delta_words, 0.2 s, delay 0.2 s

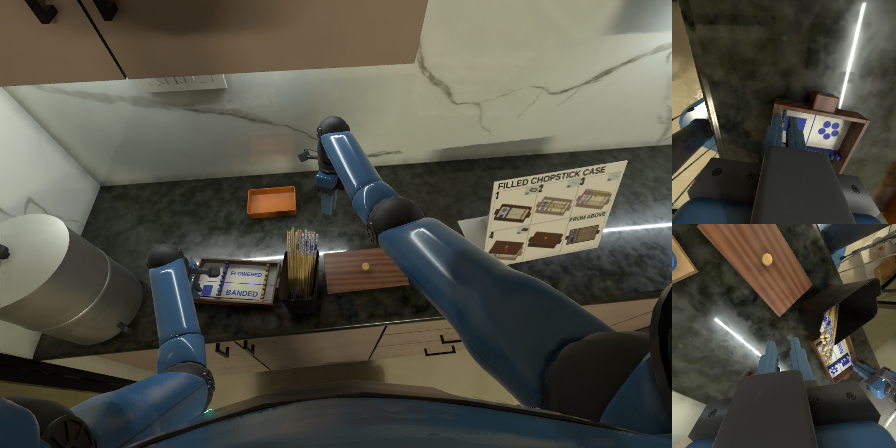R -21 716 515, -6 95 -30, -38 -30 -88, 20. L -417 883 325, -7 100 1, 6 0 100, 10. Base. Head -6 57. Camera 1745, 0 84 54, 100 0 0

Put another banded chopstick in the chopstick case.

R right 0 L right 16 up 40 near 6 cw 3 tipleft 3 B500500500
